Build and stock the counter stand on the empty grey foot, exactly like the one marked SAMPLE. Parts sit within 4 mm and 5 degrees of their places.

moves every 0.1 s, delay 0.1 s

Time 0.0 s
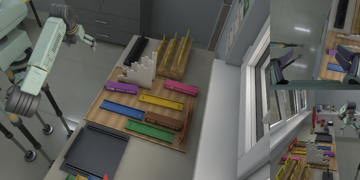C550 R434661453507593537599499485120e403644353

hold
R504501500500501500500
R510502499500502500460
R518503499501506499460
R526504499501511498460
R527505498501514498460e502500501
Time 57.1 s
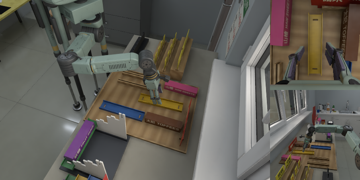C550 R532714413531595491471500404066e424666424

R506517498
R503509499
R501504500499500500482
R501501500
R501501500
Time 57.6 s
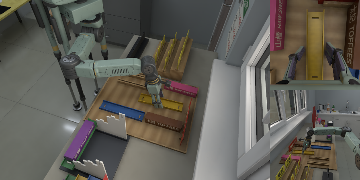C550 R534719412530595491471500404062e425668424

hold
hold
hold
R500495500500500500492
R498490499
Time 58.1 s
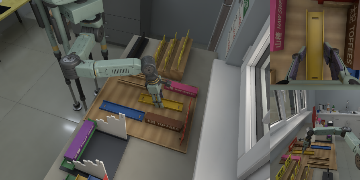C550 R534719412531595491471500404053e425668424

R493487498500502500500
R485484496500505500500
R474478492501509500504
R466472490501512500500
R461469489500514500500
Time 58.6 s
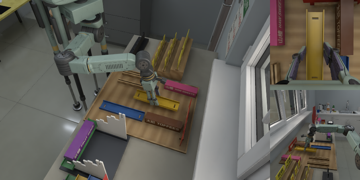C550 R524708409530595487459500409053e416662426

R458467489500515500500
R458467489500515500500
R459468489500515501500e474484515
R459468490501516501500e476484516
R458467490500516501500e476485517
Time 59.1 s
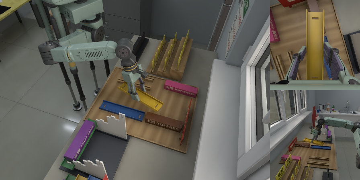C550 R501690403525595479435500424053e400653434

R457466491500516501500e477483519
R458466492500517501500
R458468491500518500500
R459471489500518500500
R460476485501518501500
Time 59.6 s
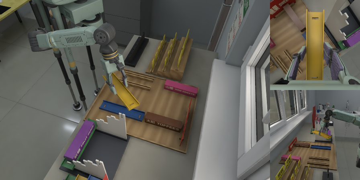C550 R478673398517595472414500449053e388644445

R462481480501519501500e492502505
R464489473500519501500e495508499
R466496467500519500500
R469500463500519501500
R472504460499519501500
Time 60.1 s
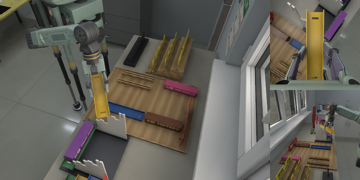C550 R458667382506595470402500483053e386644447

R476507457499518501500
R481509456499518500500
R487511457499519500500
R493513458499519501500
R502517461499517501500
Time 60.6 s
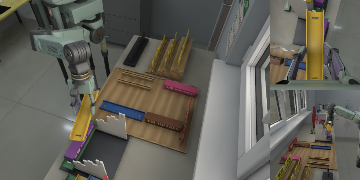C550 R449672359494595470402500518053e396644440

R508521466499514501500
R511525473499509501500
R512526479499505500500
R509520488
R506512494
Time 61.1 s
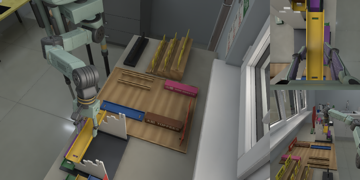C550 R454684346489595471406499534053e407649433

R503507497
R502504499
hold
hold
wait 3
R500501499499500500500
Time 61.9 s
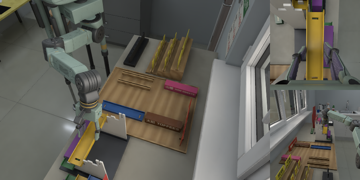C550 R454686345489595471406499533053e407650432

R501502498
R501503498499500499500
R501504498
R500504498
R500504499
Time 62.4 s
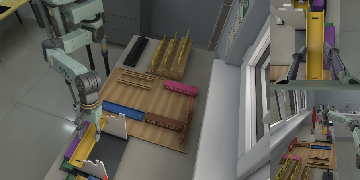C550 R455688344490595470406501533053e407652432

R500504499
R500504499
R500504499
R500504500
R501505501
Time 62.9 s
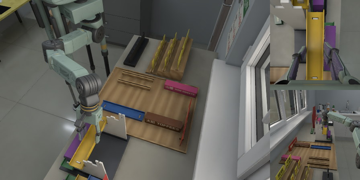C550 R455690344490595470406501533053e407653432

R501504501
R500504501
R500504500
R500504500
hold
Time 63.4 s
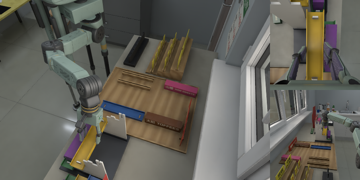C550 R455692344490595470406501533053e406653432

hold
hold
R500501499500500500511
hold
R500500500
hold
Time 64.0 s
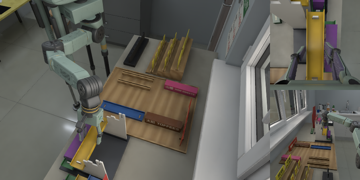C550 R455693344490595470406500533065e406653432

hold
hold
R501494502
R502486505499499500490
R504474510499495500500
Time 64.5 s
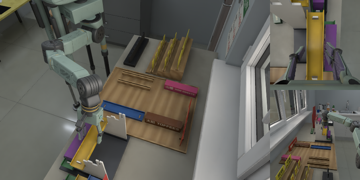C550 R455689345490595469406501533063e406652432

R507467516498491499500
R511466520497486498500
R513471523497483498500
R514477523497482499500
R517483524497482499500e485501508
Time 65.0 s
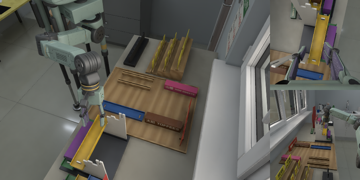C550 R461673356501593463400504507055e399645438

R519489524497482498500
R521494524497482498500
R524499524497482498500
R526503524497481498500
R528506521497481498500
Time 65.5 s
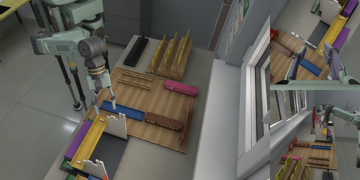C550 R473671370518590460404506472055e392649440

R529508518497482498500
R531510517497482498500
R531512514496482498500
R532514512496481498500
R531515510497482498500
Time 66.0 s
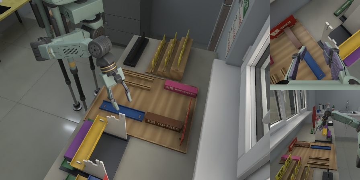C550 R490676378534586462420506440055e393656437

R533518509497482498500
R534520508497482498500
R534522507496482498500
R534523506496482498500
R536527505496481498500
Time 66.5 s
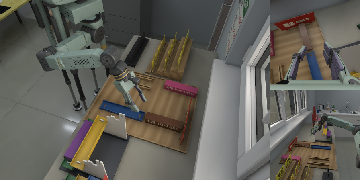C550 R508688383548583471445503417055e399667431

R537529504497482498500
R533530502497485498500
R528528499497489498500
R519522498499494499500
R510514498
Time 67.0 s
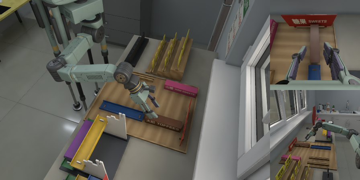C550 R525703383557580481467500406055e409678426

R504506498
R502503499
hold
hold
hold
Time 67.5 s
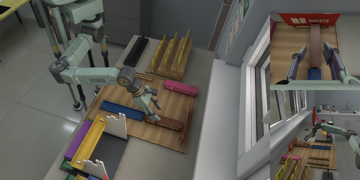C550 R526704383557580481467500406055e410679426

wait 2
R503504499
R507509497
R512517495499500500500
R515521494
R514519495
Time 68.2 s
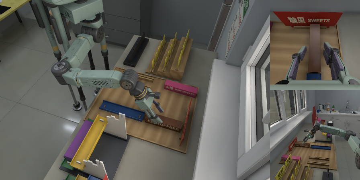C550 R531711381557580480467500406055e414681425

R510514496
R506508499
R502503500500500500485
R501501499
hold
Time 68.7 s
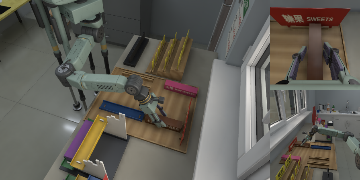C550 R534715380557580480467500406047e416683424

R500501500
hold
hold
R500494500500500500497
R499486500
R496478499500502500500
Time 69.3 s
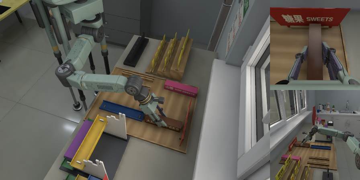C550 R534714380557580480467500406041e416682424

R491474499500504500500
R483467497500508500500
R475459495500511500500
R470454495500513500500
R468454495500514500500
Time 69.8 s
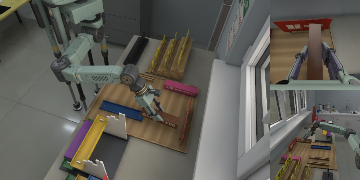C550 R525696378553580473454500411041e410670427

R468455494500515500500e486474509
R467455493500515500500
R467455493500516500500
R468456493500516500500
R468457493500517500500
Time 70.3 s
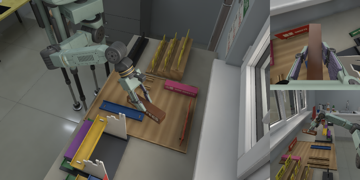C550 R507671375543580458430500428041e403655433

R467460491500518500500
R467467490500518500500
R465476488500519500500e496489507
R464487486499519500500e495501502
R462497483500519500500e492502503
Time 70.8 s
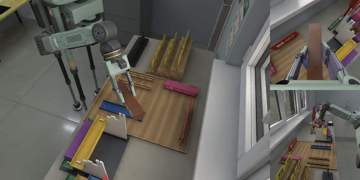C550 R488653369527580446410500456041e399646437

R459504482500519500500
R457508482500519501500
R459513482500519501500
R461516481500520500500
R465520480500519500500
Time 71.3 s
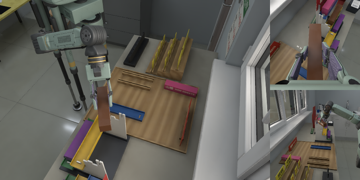C550 R466658359505580440400500491041e394646441

R470523480500519500500
R479529480500519500500
R489533480500518501500
R498532483499515501500
R504528487499511500500
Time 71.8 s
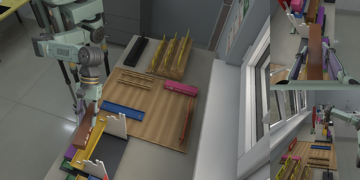C550 R454673348484580443404500526041e397650437

R504522493500506500500
R502515498500502500500
R500508500
R500504501
hold
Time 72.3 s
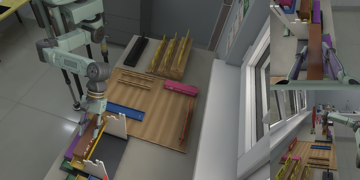C550 R455682345479580444406500534041e399653435

hold
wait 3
R500501500
R500503500
R501505500501501500500
R501505500
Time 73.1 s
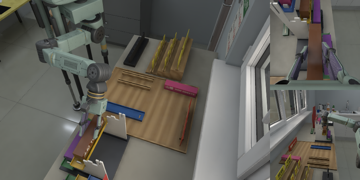C550 R455684345479580444406500534041e399654434

R500505500
R500505500
R500505500
R500505500
R500504500
